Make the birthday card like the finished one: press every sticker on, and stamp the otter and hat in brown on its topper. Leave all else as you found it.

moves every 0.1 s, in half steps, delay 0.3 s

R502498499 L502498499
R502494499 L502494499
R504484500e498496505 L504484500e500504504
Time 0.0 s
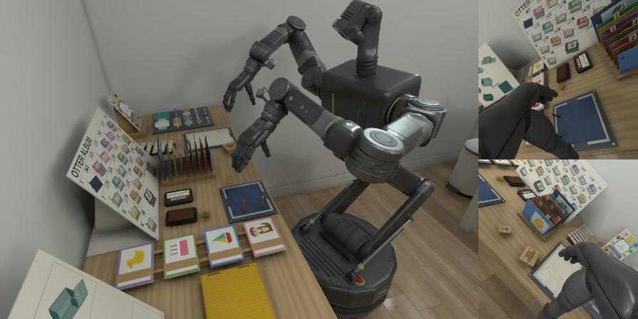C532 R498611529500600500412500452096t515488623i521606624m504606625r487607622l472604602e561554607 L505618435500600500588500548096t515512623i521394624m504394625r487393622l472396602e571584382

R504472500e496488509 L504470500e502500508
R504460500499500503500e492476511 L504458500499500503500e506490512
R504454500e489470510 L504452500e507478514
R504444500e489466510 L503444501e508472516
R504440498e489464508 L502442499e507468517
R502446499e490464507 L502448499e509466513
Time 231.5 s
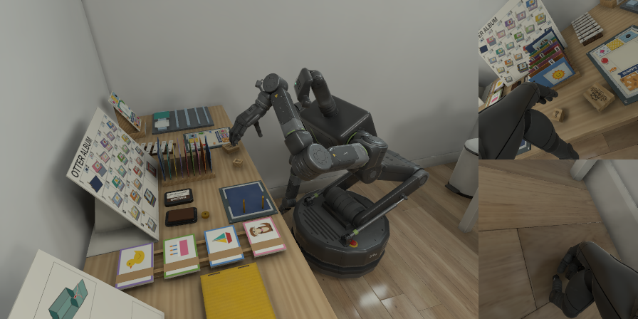C532 R548852594515598490419518555003t517534606i518560607m506543574r490540566l478539560e576725594 L501629491497600504594502535096t515512623i521394624m504394625r487393622l472396602e552624438

R501498497
R502498499
R502500499
hold
hold
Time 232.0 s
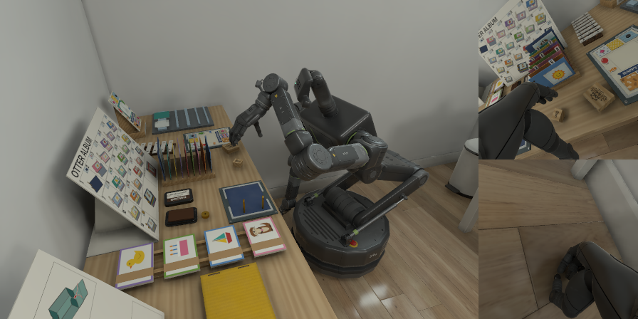C532 R549853594515598490419518555003t517534606i518560607m506543574r490540566l478539560e575725593 L501629491497600505594502535096t515512623i521394624m504394625r487393622l472396602e552624438

hold
Rt500502502
hold
Rt500502502
Rt500502502
Rt500502501
Rt500503501
Rt500503501
Rt500503501
hold
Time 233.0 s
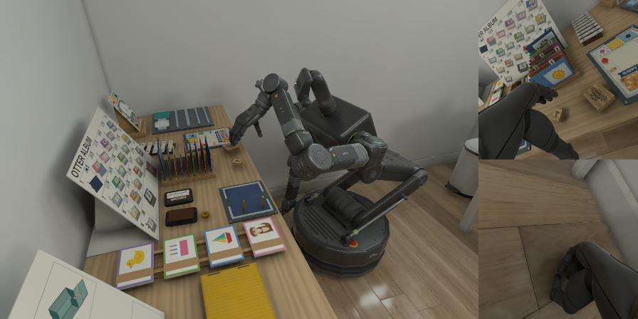C532 R549853594515598490419518555000t517537609i518560607m506543574r490540566l478539560e574725592 L501629491497600505594502535096t515512623i521394624m504394625r487393622l472396602e552624438

Rt501503501
hold
Rt500502500
Ri500499500
Rt500507494i500498499l501500499
R498500501t500509494i500497499m500500497r500500497l501501498
Rt501509494l501500497
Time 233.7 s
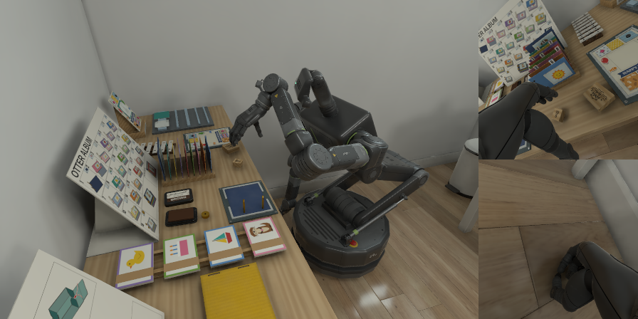C532 R549853594515598490418518555000t517539610i518561608m506543574r490540566l478539560e575725592 L502629491497600505594501535096t515512623i521394624m504394625r487393622l472396602e552624438

Rm500500497r500500497
Rm500500497r500500497l500500497
Rm500500497r500500497
hold
Rm500500497r500501498l500501498
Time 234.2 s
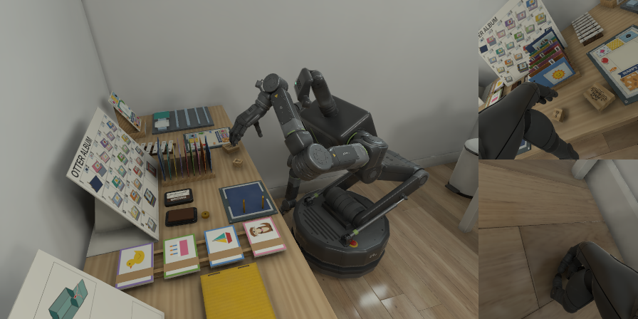C532 R549853594515598490418518555000t517539610i518561607m506544570r490540562l479539556e574725591 L502629491497600505594502535096t515512623i521394624m504394625r487393622l472396602e552624438

hold
R499498503
R499496503m500501499r500501499l500501499
R499494503
hold
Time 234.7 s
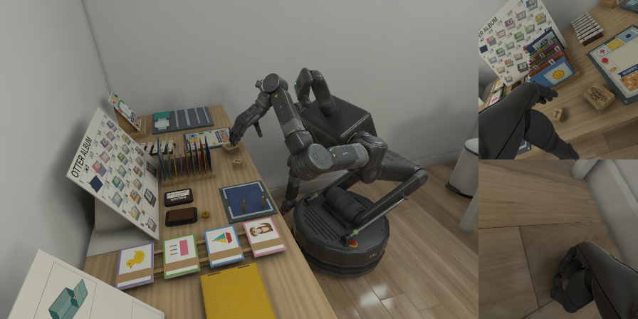C532 R549853594515598490418518555000t517539610i518561607m506544566r490541559l479540553e574725591 L502629491497600505594502535096t515512623i521394624m504394625r487393622l472396602e552624438

R500494500t501506496i501496498
R499492498t500505497m500500501l501500501
R500492500r500500501
Rm500499502
R500494500l500499501
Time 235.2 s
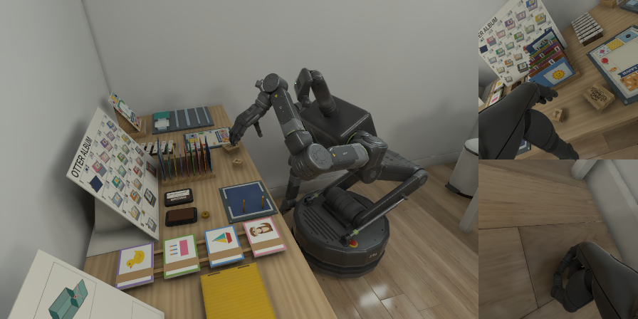C532 R549852594515598490419518555000t517541608i518563608m506545566r490542559l478541553e577725594 L501628491497600505594502535096t515512623i521394624m504394625r487393622l472396602e552624438

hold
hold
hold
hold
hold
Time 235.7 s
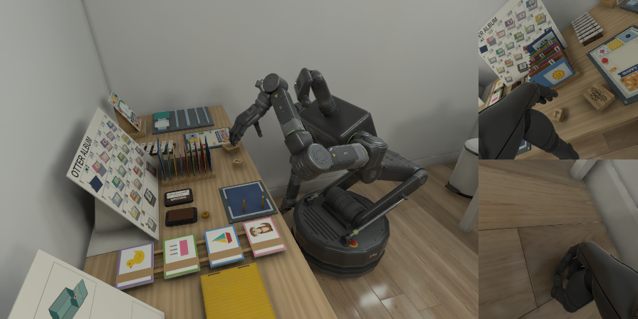C532 R549851594515598490419518555000t517541608i518563608m506544568r490542560l479540554e578724596 L501629491497600505594502535096t515512623i521394624m504394625r487393622l472396602e552624438

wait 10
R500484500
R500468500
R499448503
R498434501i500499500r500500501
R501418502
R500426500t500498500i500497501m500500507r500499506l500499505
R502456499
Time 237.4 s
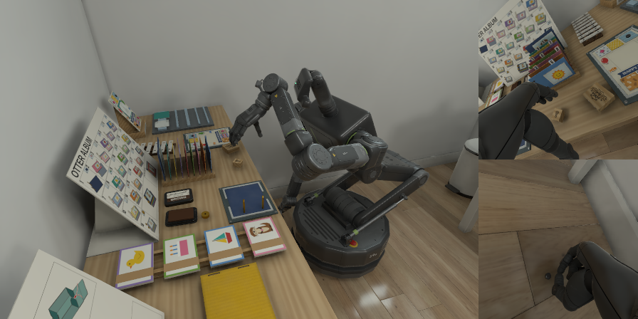C532 R549844594515598490419518555000t517545606i519559606m506544568r490542560l479540554e590720607 L502628491497600505594502535096t515512623i521394624m504394625r487393622l472396602e552624438

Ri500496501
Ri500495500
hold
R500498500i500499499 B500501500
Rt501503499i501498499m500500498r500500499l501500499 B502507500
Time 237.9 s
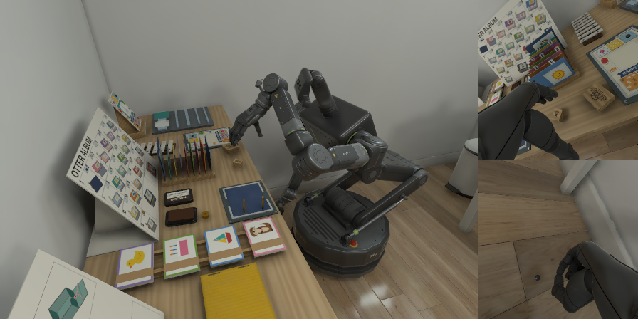C532 R549833594515598490419518555000t517543606i519556608m506543574r490540566l478539559e596716614 L501629491497600505594501535096t515512623i521394624m504394625r487393622l472396602e552624438

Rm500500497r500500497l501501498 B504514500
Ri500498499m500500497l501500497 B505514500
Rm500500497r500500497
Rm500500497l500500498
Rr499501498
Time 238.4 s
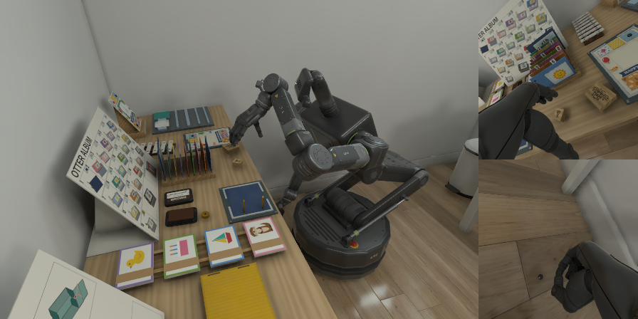C532 R549833590515598490419518555000t518543606i519555608m506543572r490541564l479539558e596716610 L502629488497600504594502535096t515512623i521394624m504394625r487393622l472396602e553624433

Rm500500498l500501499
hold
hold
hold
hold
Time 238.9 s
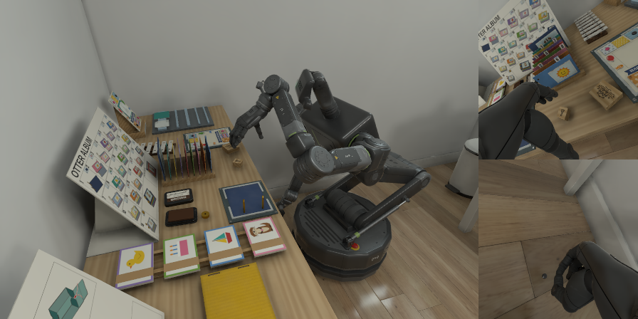C532 R549833590515598490419518555000t518543606i519555608m506544568r490541561l479540555e596716610 L502628487497600504594502535096t515512623i521394624m504394625r487393622l472396602e553624433

R497520504501500502500t500501499i500499499
R493544508t500497499i500502499m500500502r500500502l500500502
R492564511502500504500t500492500i500505500m500501504
R493568508503500505500t500491500i499506500r500500502l500500503
R497558504m500500502r500500502
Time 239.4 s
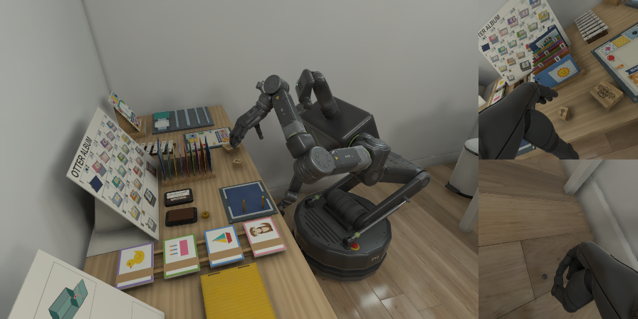C532 R549837590514598490418517555000t518542606i519555608m506544568r490541561l479540555e594718606 L502629487497600504594502535096t515512623i521394624m504394625r487393622l472396602e553624433

R500542500m500500502r500500502
R501522502r500500502
Rm500500502l500499501
Rr500499501
hold
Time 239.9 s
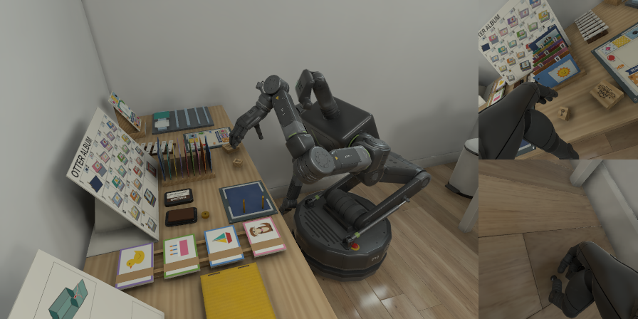C532 R548850591512599491418515555004t518534606i518561608m507544573r490541565l478540558e580724592 L502629487497600504594502535096t515512623i521394624m504394625r487393622l472396602e553624433

hold
Rl501500500
hold
R503504501503502501500
R505508502
R504508498
R503506501
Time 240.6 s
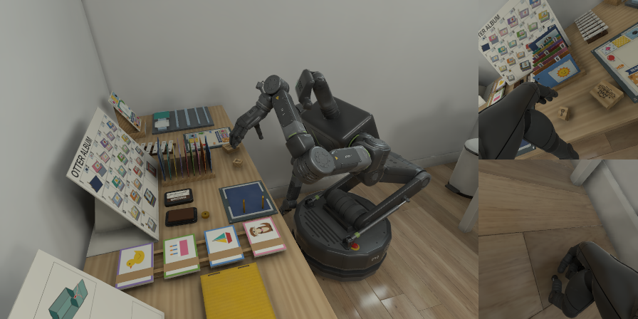C532 R548851592512599492418514556004t518533606i518561608m507544574r490540566l479539559e579724591 L502628487497600504594502535096t515512623i521394624m504394625r487393622l472396602e553624433

R502504499
R500502500
hold
hold
hold
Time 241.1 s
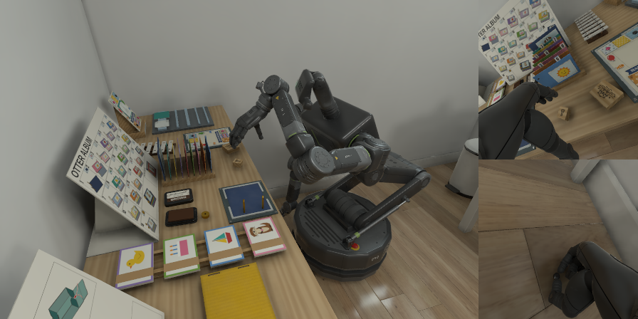C532 R548853592512599492418514556004t518533606i518561608m507544574r490540566l479539559e573725584 L502629487497600505594502535096t515512623i521394624m504394625r487393622l472396602e553624433

Ri501499500
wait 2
Ri501499500
hold
Ri500499500
Ri500499500
hold
Ri500499500
hold
Ri500499500
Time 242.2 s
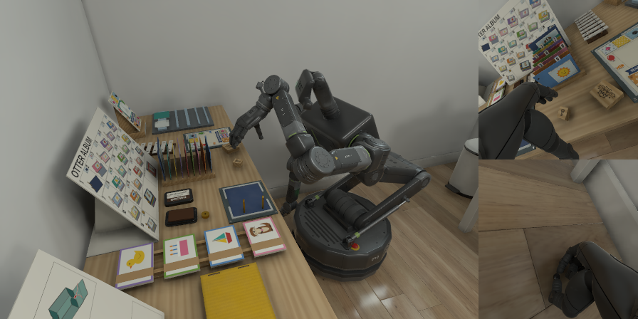C532 R548853592512599492418514556003t518533606i519559608m507544574r490540566l479539559e572725584 L502629487497600505594502535096t515512623i521394624m504394625r487393622l472396602e553624433

Ri500499500
hold
Ri500499500
Rt500501501
hold
Rt500501501i501499500
Rt500501501
Ri500499500
Rt499501501i500499500
Rt500501501
hold
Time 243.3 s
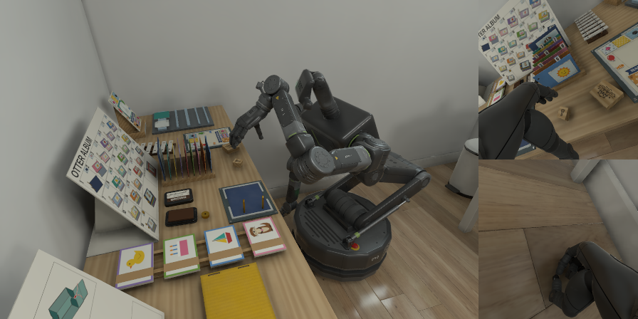C532 R548853592512599492418514556001t517534608i520557608m507544574r490540566l479539559e572725584 L502628487497600505594502535096t515512623i521394624m504394625r487393622l472396602e553624433

Rt500501501i500499500
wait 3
R502494499
R502490499t500500499i500500499
R501490497499500498500t500499500i500501500
R498492496496498497500t500498500i500502500
R498496496t500497500i499504501
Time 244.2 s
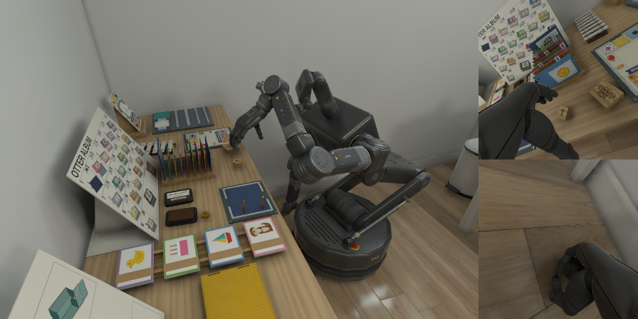C532 R549852591512599492419514556001t517534609i520556608m507544574r490540566l479539559e576725587 L502629487497600505594501535096t515512623i521394624m504394625r487393622l472396602e553624433

Rt501499499i499503500
Rt501500498
Rt500501498
Ri499500500
Rt500501499
